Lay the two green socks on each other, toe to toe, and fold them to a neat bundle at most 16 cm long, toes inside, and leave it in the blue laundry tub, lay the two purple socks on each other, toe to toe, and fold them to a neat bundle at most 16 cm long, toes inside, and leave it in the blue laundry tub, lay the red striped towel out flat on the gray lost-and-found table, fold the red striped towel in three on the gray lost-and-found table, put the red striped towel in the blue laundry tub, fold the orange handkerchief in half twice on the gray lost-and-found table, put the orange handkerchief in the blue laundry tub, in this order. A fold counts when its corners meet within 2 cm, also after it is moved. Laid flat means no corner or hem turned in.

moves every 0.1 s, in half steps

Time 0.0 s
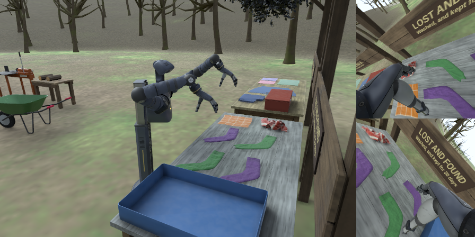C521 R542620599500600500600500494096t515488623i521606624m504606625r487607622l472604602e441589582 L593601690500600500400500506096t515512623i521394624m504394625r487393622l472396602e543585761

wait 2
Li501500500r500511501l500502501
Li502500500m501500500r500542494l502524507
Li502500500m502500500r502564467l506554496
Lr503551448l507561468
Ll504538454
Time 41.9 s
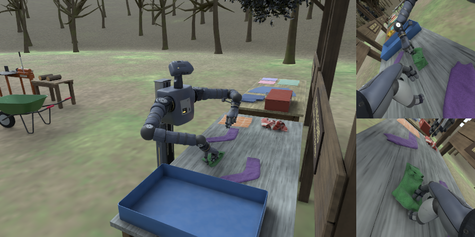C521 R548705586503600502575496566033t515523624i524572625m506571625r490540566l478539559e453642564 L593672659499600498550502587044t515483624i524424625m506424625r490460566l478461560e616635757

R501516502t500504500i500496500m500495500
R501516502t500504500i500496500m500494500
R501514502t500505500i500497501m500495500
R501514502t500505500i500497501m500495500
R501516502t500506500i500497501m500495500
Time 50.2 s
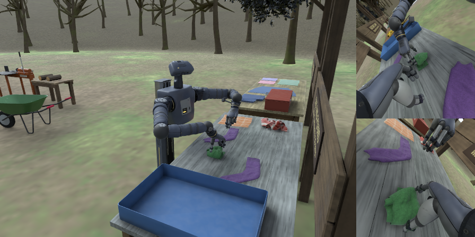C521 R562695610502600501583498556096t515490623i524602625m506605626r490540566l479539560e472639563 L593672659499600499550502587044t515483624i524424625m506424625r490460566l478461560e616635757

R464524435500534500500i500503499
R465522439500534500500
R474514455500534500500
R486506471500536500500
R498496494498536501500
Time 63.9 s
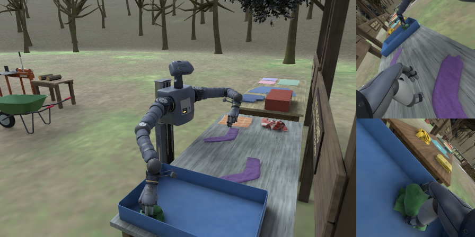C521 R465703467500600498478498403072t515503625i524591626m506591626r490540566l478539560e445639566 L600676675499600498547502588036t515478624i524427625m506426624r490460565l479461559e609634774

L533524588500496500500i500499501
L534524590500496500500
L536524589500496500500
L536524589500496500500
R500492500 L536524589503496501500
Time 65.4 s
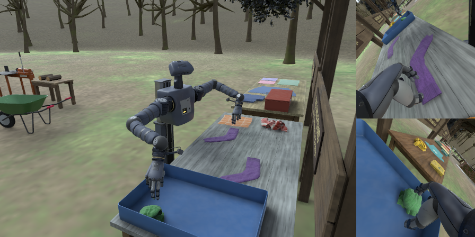C521 R474677479500600498478498403080t515499624i524594626m506594625r490540566l478539560e432630570 L619689724499600498541502591039t515480624i524426626m506426626r490460566l479461560e582622802

R521476528t500505500i500498500m500496500
R521490524502496499500t500513500i500490500m500488500 L499500498
R529498527500490500500m500488500
R544502542500482500500t500512500i500490500m500488500
R562502558501476497500t500510500i500490500m500490500
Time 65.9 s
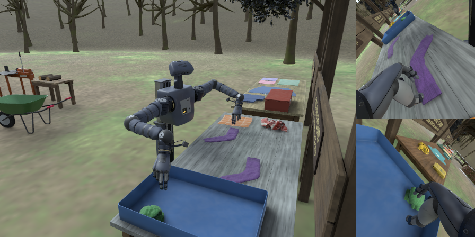C521 R482674488500600498485498401056t515512624i524584626m506582625r490540566l478539560e429629572 L619689724499600498541502591039t515480624i524426626m506426626r490460566l479461560e582622802

R573502569501472497500t500503500i500490500m500495500
R574502573501470497500t500502500i500495500m500496500
R575502575501470497500t500499500m500499500
R577502574501470497500t500507499i499496499m500495499r500500499l501500499
R577502574501470497500t500502500i500499500m500499500l501500500
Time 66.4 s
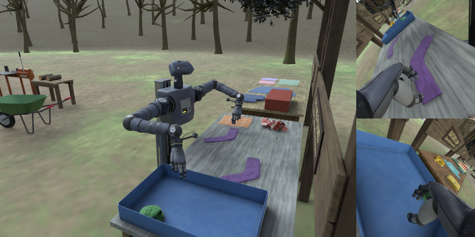C521 R503675508503600498513498401042t515518624i524575626m506574625r490540566l479539560e427629573 L619689724499600498541502591039t515480624i524426626m506426626r490460566l479461560e582622802

R572502567501472497500t500505499i500496499m500497499l500500499e510496493 Le499500498
R543502540501482497500t500499500i500501500m500501500l500500501
R514498513m500501500l500500501
Rr500500501l500500501
hold
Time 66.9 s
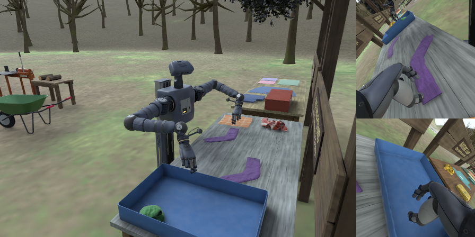C521 R513675518504600499526498404039t515520624i524574625m506574625r490540566l479539560e429629572 L619689724499600498541502591039t515480624i524426626m506426626r490460566l479461560e582622802

Rl500500499
hold
R514500518500492500500
R541502550500480500500
R558502575502474499500
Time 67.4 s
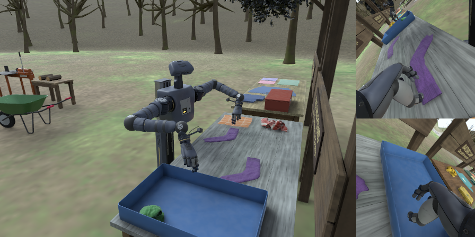C521 R517675523504600499533498406040t515519624i524574625m506574625r490540566l479539559e429629571 L619689724499600498541502591039t515480624i524426626m506426626r490460566l479461560e582622802

R557500589501470497500
R549500594501470497500
R542500598502470499500
R540500598502470499500
R542500598504470498500
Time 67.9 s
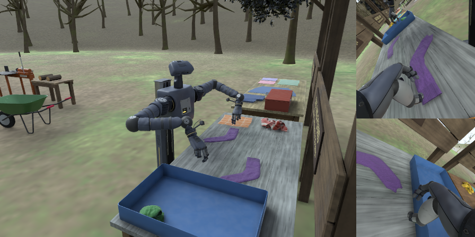C521 R529675546505600501556498417040t515519624i524574625m506574625r490540566l479539559e432630570 L619689724499600498541502591039t515480624i524426626m506426626r490460566l479461560e582622802

R542500598504472498500
R542500598501472497500e533498486
R541500596501470497500e538502486
R543498595504470498500e548508484
R542500598504470498500e557510485
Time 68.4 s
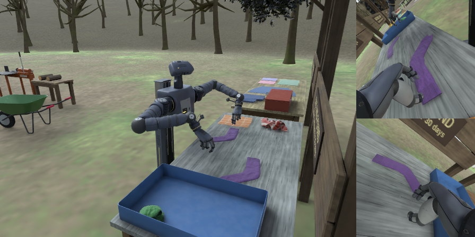C521 R542675576506600505578499438040t515519624i524574625m506574625r490540566l479539559e442632566 L619689724499600498541502591039t515480624i524426626m506426626r490460566l479461560e582622802

R542500598502470499500e560510483
R539502596502470499500e565512485
R537502597501472497500e569514488
R530506600503474497500e568514491
R522512602504474498500
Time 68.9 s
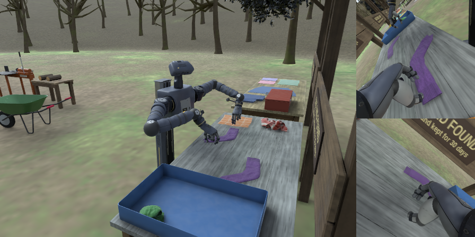C521 R552676604506600508592498461040t515519624i524574625m506574625r490540566l479539559e460635563 L619689724499600498541502591039t515480624i524426626m506426626r490460566l479461560e582623802

R513516601503474501500
R509518603503474501500
R507520603502476499500
R507520603502476499500
R507520603502476499500e590524523
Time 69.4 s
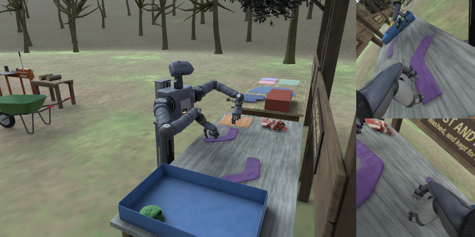C521 R555681633503599511599498485040t515519624i524574625m506574625r490540566l479539559e483642565 L619689724499600498541502591039t515480624i524426626m506426626r490460566l479461560e582623802

R507520603502476499500e590524527
R507520603502474499500e593524539
R507518603503474501500
R508518601502476499500
R507518597502478499500
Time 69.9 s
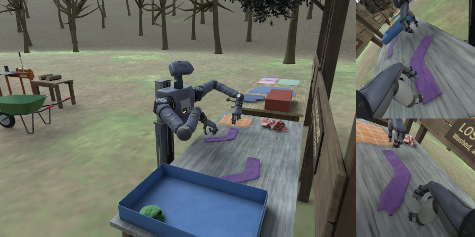C521 R557687661500599513600498509040t515519624i524574625m506574625r490540566l479539559e508649576 L619689724499600498541502591039t515480624i524426626m506426626r490460566l479461560e582622802

R506514580502482499500
R505510557502486499500
R501506532502492499500
R498502512
hold
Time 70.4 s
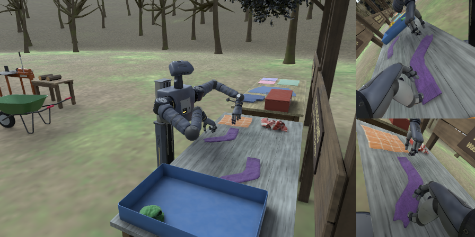C521 R558689675499599514598498519040t515519624i524574625m506574625r490540566l479539559e518653585 L619689724499600498541502591039t515480624i524426626m506426626r490460566l479461560e582622802

hold
R499514498 L500514500
R499532498 L498532501
R499548498e484522498 L497550499500498500500
R499558498 L499558498
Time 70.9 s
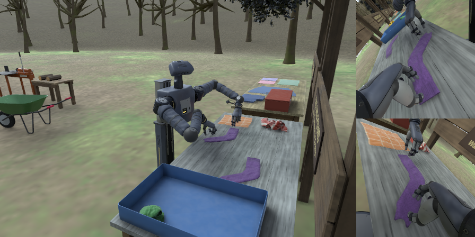C521 R557696675499599514598498519040t515519624i524574625m506574625r490540566l479539559e516656584 L619696724499600498540502592039t515480624i524426626m506426626r490460566l479461560e583623802

R499554498 L500552500
R499542498 L498540501
R497526499 L497526499
R498516501 L500516500
R500510500 L500508500
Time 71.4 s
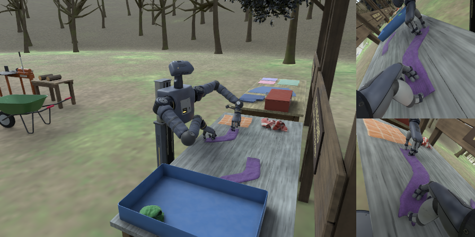C521 R557706675500599514598498519039t515519624i524574625m506574625r490540566l479539559e512662585 L618706724499600498540502592039t515480624i524426626m506426626r490460566l479461560e586624800

R500506500 L500506500
Rm500501501 Lt499501501
R500506500 Lm501499500
Rt500500501
Lm501499499
hold
Rt500504500i500496500m500497501 Lt499496500i500505500m500504500
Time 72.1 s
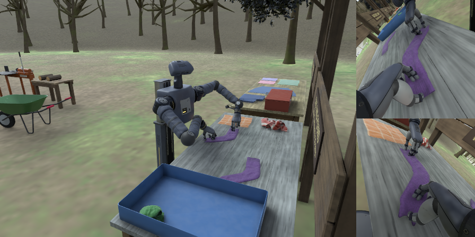C521 R557706675500599514598497519039t515520625i524574625m506574625r490540566l479539559e512662585 L618706724500600499540501592039t515480625i524426626m507425625r490460566l479461560e586624800

R502508499t500506500i500495500m500496501 L500508500t500495500i500506500
R504508500i500495500m500496500 L499508498i500506500
R504508500t500505500i500495500m500495500 L498508494t500494500i500506500m499505500
R504508500t500505500i500495500m500495500 L499508492i500506500m499505500
R506508499t500505500i500495500 L498508494t500494500i500506500m500505500
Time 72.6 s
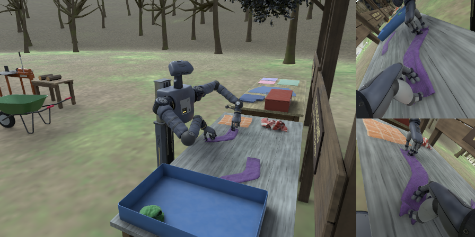C521 R558706675500599514598497519026t516526625i524566625m506567625r490540566l479539559e513662585 L618705723500600499540501592028t515477625i524435626m506433625r490460566l479461560e586625799

R509506501t500506500i500495500m500496501 L498508494t500494500i500507500m500505500
Rt499506500i500495500m500496501 L498508494t500493499i500507499m500505500
R506506499t499506500i500495500m500496501 L498508494t501493499i500507499m500505500
R506506499t499506500i500495500m500496501 L497508493t501493500i500507500m500505500
R507508501t500506500i500494500m500496501 L497506493t501495500m500505500
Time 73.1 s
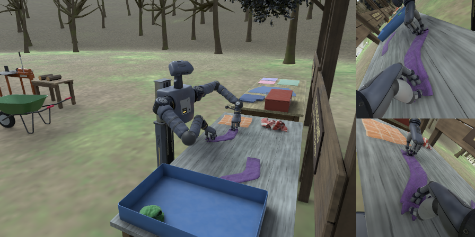C521 R560706675500599514598497519011t515534625i524558626m506561625r490540566l479539559e513662585 L617706721500600499540501592012t514470625i524445626m506441625r490460566l479461560e587625799

R507508501t500506499i500494500m500496500 L497506493t501495500i500506500m500505500
R506506499t500507499i500494499m500496500 L497508493t501494500i500507499m500505500
R506506499i500494500m500496501 L498506494t500494500i500506499m500505500
R506506499t499505500i500495500m500497501 L496506495t500498500m500505500
R506506499t499505500i500494499m500497501 L498508494m500505500
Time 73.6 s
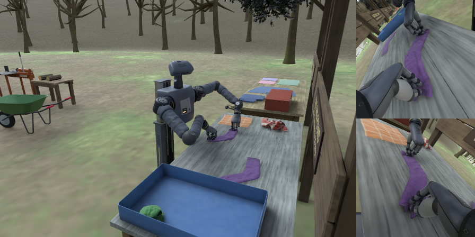C521 R561706676500599514598497519000t515538625i524552626m506554625r490540566l479539559e514662586 L617705720500600498540501592003t514468625i525451625m506448625r490460566l479461560e587625799

Rt500506499m500496500 L498508494m500505500
R504508498t500503499m500496501 Lt501488497i498504498m500503498r500500499l500500499
R504506498t500504498m500500501 L499506498t503473490i496511495m499509494r500500497l500500497
R502498499t501520493i496491497m499495497r500500498l500500499 L497498499t505460482i494516492m498514490
R500488500t503534485i494485493m499489493r500500497l501500497e508488499 L497488499t506458479i493517491m498517489r500500497l501500497
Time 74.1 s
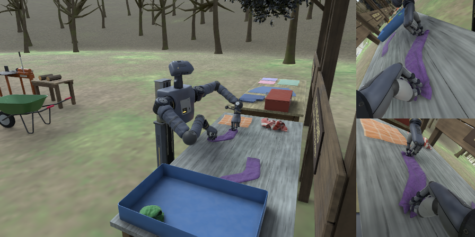C521 R562705676499599514598498519000t514540625i524548625m506552625r490540565l479539559e515662586 L616705719500600498540502592000t514465624i524454624m507450625r490460564l479461557e587625799

R501470502t506543477i492480490m499483489e514478496 L497470499r500500497l501499497
R501454502i494483491r500500497l501501497e518468497 L497452499i493517491r500500497
R499440503500498500500m498482489r500500497e519466498 L497440499m498518489r500500497l500500498
R501432502t506537478l500500498e520462500 L497432499r500500497l500500498
R501424502r499500497l500500498e522456500 L499424498t507460479m498519488l500500498
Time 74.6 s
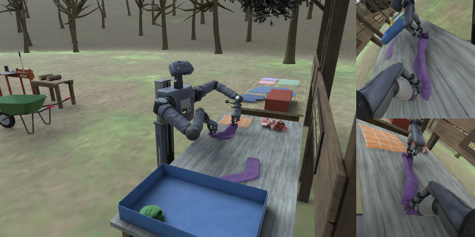C521 R563690676499599514598498520000t514544624i523545624m505554625r491540561l479540555e520653586 L616690719500600498540502592000t513464624i524454624m507449625r490460559l479460554e584623801

R500418500l500500498e522450501 L500418500r500499497l500499498
R500418500r500500497l500501498e520450502 L498418501l500499498
R498422501m499481489r500501497l500501498e519450503 L498424501
R500440500 L500442500r500499499l500499499
R500462500l500501499 L499462498
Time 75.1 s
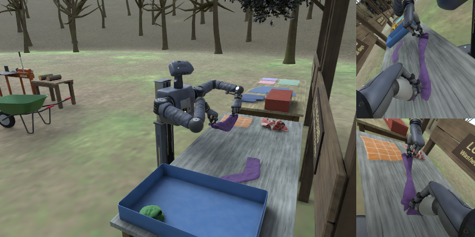C521 R562670676499599514598498520000t514544624i523545624m506554625r490541557l478541552e525640586 L616670719500600498540502592000t513463624i524454624m506449625r490459557l478459551e581622803

R500482500r500501499l500501499 L501482497r499498499
hold
Rr500501499 L500500500
Rr499501499
Rr499502499
hold
Rr500501500
